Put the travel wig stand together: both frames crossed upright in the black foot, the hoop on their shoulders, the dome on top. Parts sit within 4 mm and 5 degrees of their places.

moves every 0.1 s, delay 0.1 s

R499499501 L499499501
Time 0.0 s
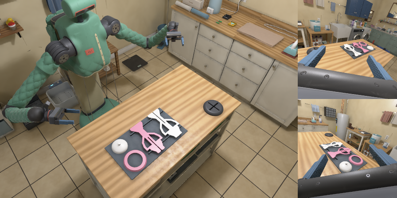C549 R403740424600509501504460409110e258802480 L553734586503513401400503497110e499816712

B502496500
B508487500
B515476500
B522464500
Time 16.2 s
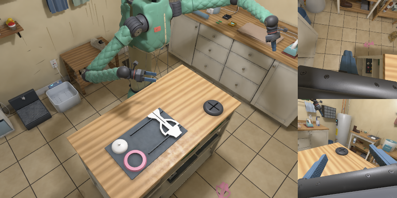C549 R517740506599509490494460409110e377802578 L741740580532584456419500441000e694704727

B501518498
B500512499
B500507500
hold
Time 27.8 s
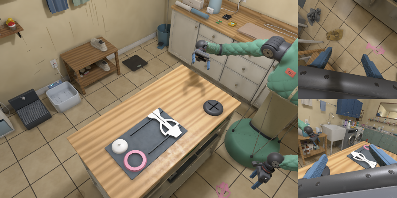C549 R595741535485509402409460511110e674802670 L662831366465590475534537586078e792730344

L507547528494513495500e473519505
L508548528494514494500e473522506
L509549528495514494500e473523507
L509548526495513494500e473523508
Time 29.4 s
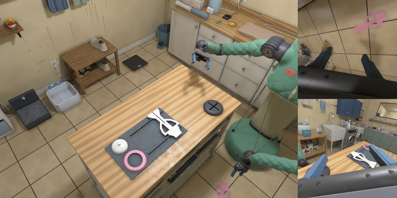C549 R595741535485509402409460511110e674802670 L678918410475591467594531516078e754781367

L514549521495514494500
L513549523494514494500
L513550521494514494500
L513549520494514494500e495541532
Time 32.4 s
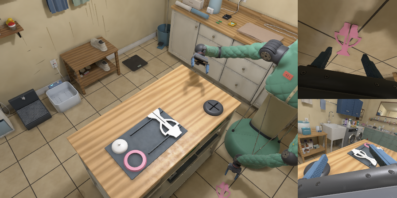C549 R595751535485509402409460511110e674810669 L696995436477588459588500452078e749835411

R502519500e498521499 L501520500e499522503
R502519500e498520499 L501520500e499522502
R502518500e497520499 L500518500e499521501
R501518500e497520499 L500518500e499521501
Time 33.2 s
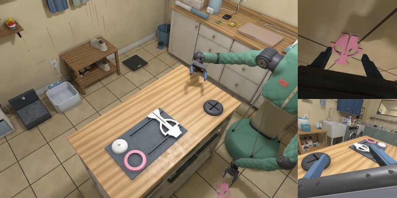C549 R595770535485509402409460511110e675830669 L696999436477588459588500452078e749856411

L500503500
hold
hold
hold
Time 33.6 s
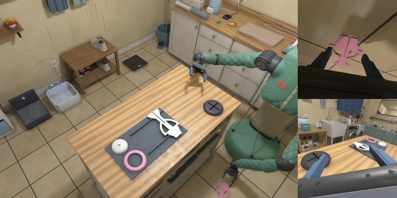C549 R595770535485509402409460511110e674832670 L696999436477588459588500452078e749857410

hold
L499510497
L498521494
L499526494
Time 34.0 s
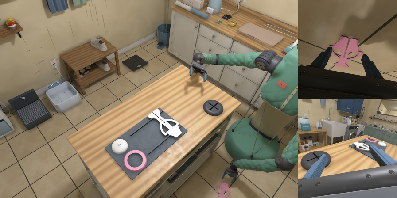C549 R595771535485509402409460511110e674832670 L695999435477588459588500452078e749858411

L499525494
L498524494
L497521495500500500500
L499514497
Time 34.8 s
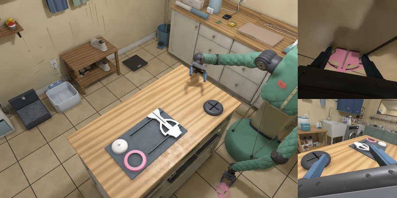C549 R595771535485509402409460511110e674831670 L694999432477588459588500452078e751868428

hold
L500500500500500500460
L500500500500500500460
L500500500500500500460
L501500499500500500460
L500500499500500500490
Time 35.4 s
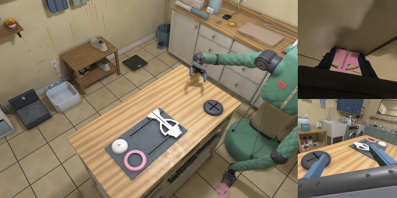C549 R595771535485509402409460511110e674832670 L694999432477588459588500452059e751868428

L500500499500500500490
L500500499500500500490
hold
hold
L501500500
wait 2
L503489504504500498500
L505477508509500495500
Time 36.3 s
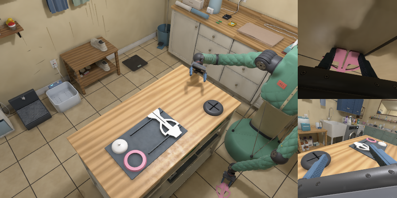C549 R595771535485509402409460511110e674831670 L694999432477588459588500452059e751868428

L506467509513500493500e504474451
L506463511515500492500e509474451
L505461509516500492500e515476454
L503461507516500492500e511476460
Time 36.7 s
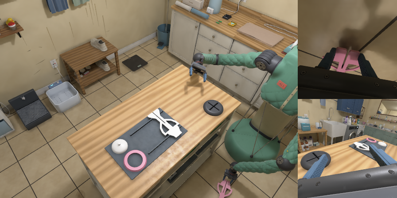C549 R595771535485509402409460511110e674832670 L697999436486596474588500452059e752858409

L502462505516500492500e508476465
L501463504516500492500e511479470
L500463501516500492500e510480473
L500465500516500492500
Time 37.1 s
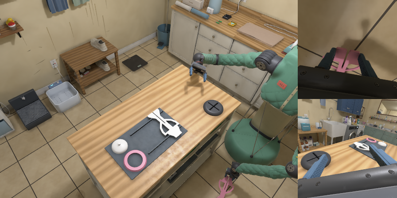C549 R595771535485509402409460511110e674832670 L698999438500600499588500452059e758846390

L498467498516500492500
L498469496516500491500
L497470494516500491500
L496471493516500492500
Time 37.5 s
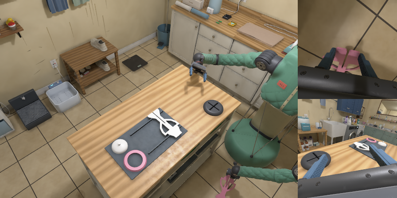C549 R595771535485509402409460511110e674832670 L697990437512597521588499452059e760839383

L495473492516500492500
L495475489516500492500
L494477488516500492500
L494479488515500492500
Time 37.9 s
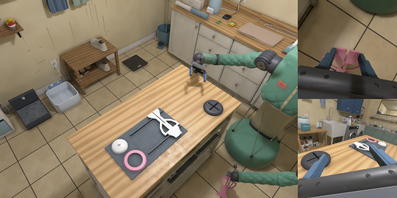C549 R595771535485509402409460511110e674832670 L695981434522589540588500452059e762839381

L493481487515500492500
L493485487515500492500
L493487485516500492500
L492489484515500492500
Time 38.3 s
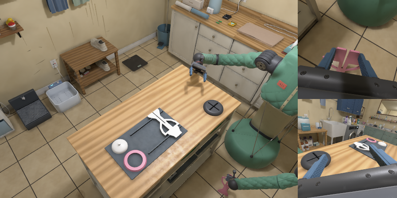C549 R595771535485509402409460511110e674832670 L692973428534572561588500452059e759843386

L492491484515500493500
L492492486515499493500
L492490490512495494500
L492486496508491496500
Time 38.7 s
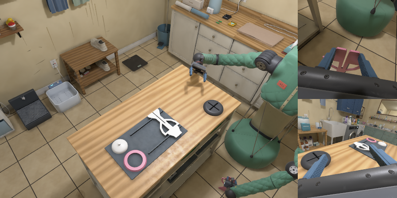C549 R595771535485509402409460511110e674832670 L688969421539552576589501454059e750849398

L493482501504486498500
R502498499 L493479506501483499500
L494478507500482500500
L493477508500482500500
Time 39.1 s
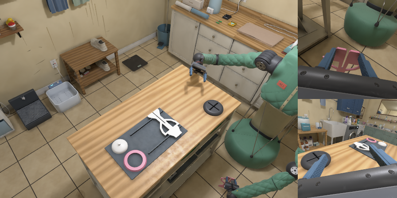C549 R595771535485509402409460511110e674832670 L685963422527547584595500469059e758847392

L493477508501482500500e532492478
L492477509501482501500
L493478508500482500500
L494478508500482500500
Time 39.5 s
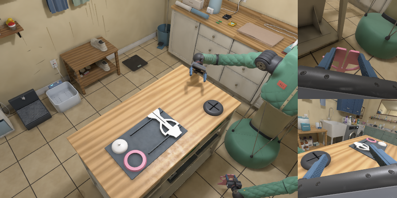C549 R595771535485509402409460511110e674832670 L682954425505547588600500494059e773843381

L493478508500482500500
L494478508500482500500
L493477509501482500500
L494478508501483501500
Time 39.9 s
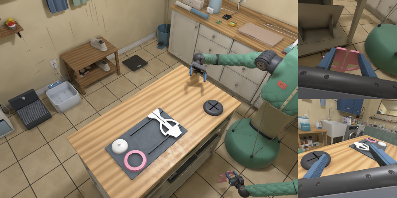C549 R595771535485509402409460511110e674832670 L679945429480547586597500523059e790840373

L494480508500484501500
L495483506500486500500
L498489504501492500500
L500495501501497500500
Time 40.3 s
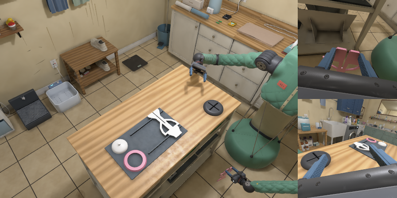C549 R595771535485509402409460511110e674832669 L676938432463547580591500542059e798838371

hold
hold
Le496498500
R502494500e498495499 L501494500e496495500
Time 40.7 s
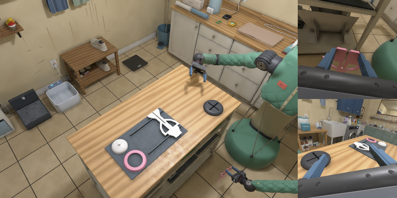C549 R595771535485509402409460511110e674832669 L676937432461547579590500544059e799838371

R502487500e497488499 L500488500e497490501
R502480500e497481500 L500481500e497484501
R502475500e496476500 L501475500e498479500
R502471500e495473500 L501471500e499476499
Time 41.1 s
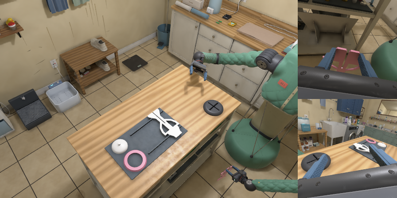C549 R595766535485509402409460511110e674828669 L676933432461547579590500544059e799834371

R501472500e495474500 L501473500e499477500
R501476500e497477499 L500477500e497480501
R501476500e497477499 L501477500e498480501
R502478500e498478499 L501478500e498481502
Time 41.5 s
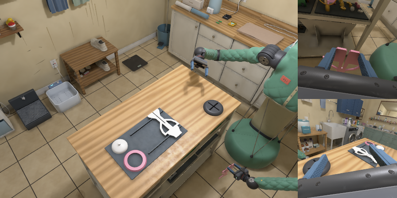C549 R595755535485509402409460511110e673818670 L676922432461547579590500544059e799823370

R502477500e498477500 L501478500e498481502
R502477500e497477500 L500477500e497480501
R502478500e497478499 L500478500e497481501
R502480500e498480499 L501480500e497482502
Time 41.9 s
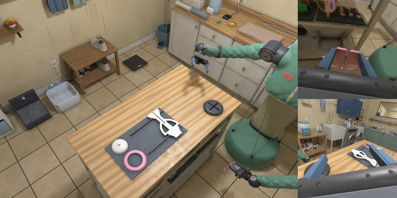C549 R595745535485509402409460511110e673807670 L676912432461547579590500544059e799812370

R501484500e501481498 L501484500e496484504
R502492500 L501492500e496492504
R502496500
hold
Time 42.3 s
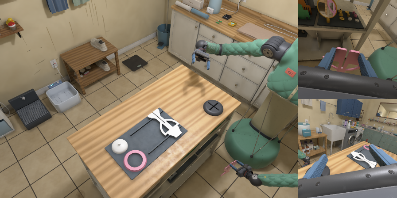C549 R595740535485509402409460511110e674802669 L676907432461547579590500544059e799808371

R501497500
hold
L501497500
L500486501
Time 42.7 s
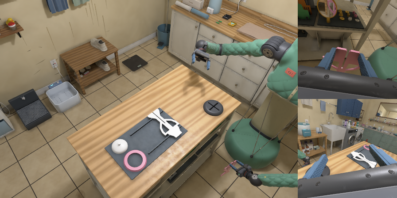C549 R595741535485509402409460511110e674802669 L676907432461547579590500544059e799808371

L499471503500499501500
L498455505500498501500
L499445507500498500500e507471481
L498441506500498500500e505467479
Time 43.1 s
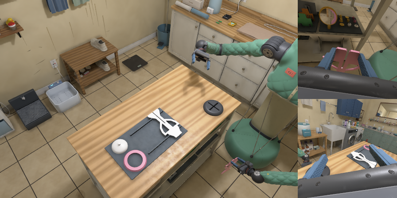C549 R595741535485509402409460511110e674802669 L675894434459547578589500546059e801803367

L498441507501498500500e504468481
L498442507501498500500
L497440506500498501500
L497440506500498501500
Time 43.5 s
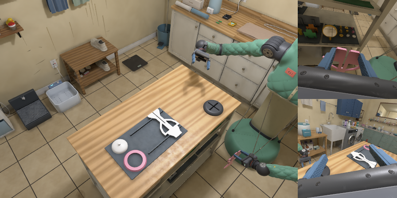C549 R595741535485509402409460511110e674802669 L674867437456547577587500550059e805785356

L498441507501498500500e500468486
L498443507501497500500e498465486
L498441507e498465487
L498441507500498500500
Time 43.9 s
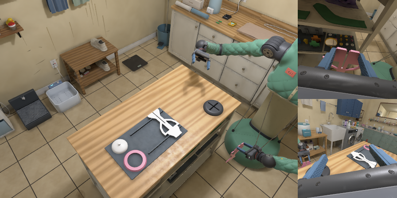C549 R595741535485509402409460511110e674802669 L673845439453547575585500553059e805773351

L498442506500498500500
L498440507500498501500
L498441507500498501500
L498442507500498500500e495461492
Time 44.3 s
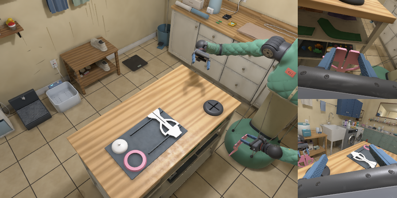C549 R595741535485509402409460511110e674802669 L672821442451547573583500555059e805757347

L498441507500498500500e494459493
L498441507500497500500e496462495
L498441507e495464497
L498442507500498501500e495463498
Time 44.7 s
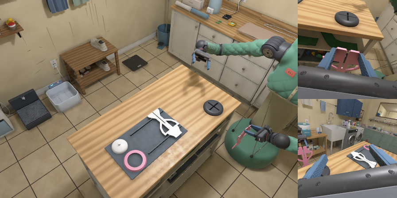C549 R595741535485509402409460511110e674802669 L670793445448547571581500559059e803735344

L498442507500498501500e496463498
L499442507500498500500e497463500
L498441506500497500500e496463502
L498442507e498464502
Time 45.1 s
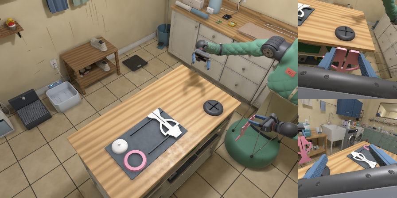C549 R595741535485509402409460511110e674802669 L669770448446548569579500562059e803718344

L498440507500498501500
L497442509501497501500
L494443512
L488448518500498500500
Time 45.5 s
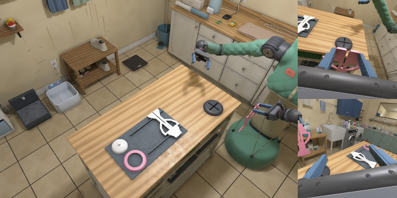C549 R595741535485509402409460511110e674802670 L667745452443547568576500564059e802702346

L481452524500498500500e470453512
L474463532500498501500e458450517
L469475538500498501500e449454521
L465489540
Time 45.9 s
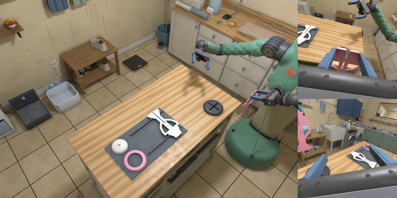C549 R595741535485509402409460511110e674802669 L656730465441547566575500566059e787681353

L463498542
L464506540
L465511541
L464512541
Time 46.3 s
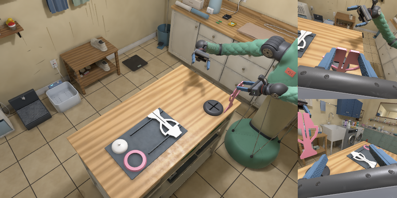C549 R595741535485509402409460511110e674802670 L640732483441547566575500567059e762665367

L465513540
L472516532
L482519521
L492514509
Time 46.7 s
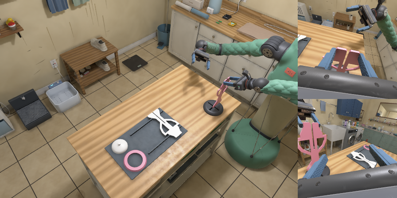C549 R594741535485509402409460511110e674802670 L627739497441547566574501567059e743655384

hold
hold
L503499500
hold
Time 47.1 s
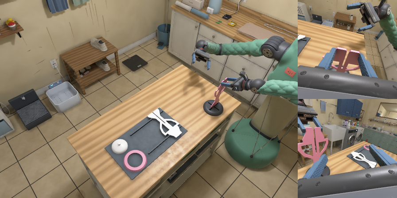C549 R595740535485509402409460511110e674801670 L627741497441547566574501567059e742654386

L500505502499499499500
L498511501
L499515501
L501515500
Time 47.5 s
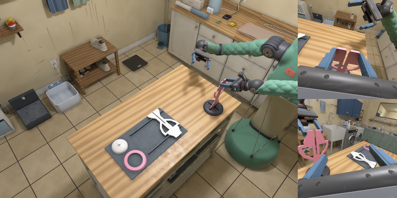C549 R595741535485509402409460511110e674802670 L626745498441548565574500567059e739652389

L502511499
L503506500
L502502500
L502500500
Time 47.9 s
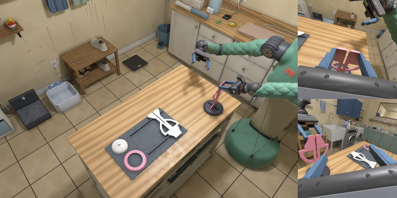C549 R595741535485509402409460511110e674802670 L626749498440547565574500568059e737653390

hold
hold
L502500500500500500519
hold
hold
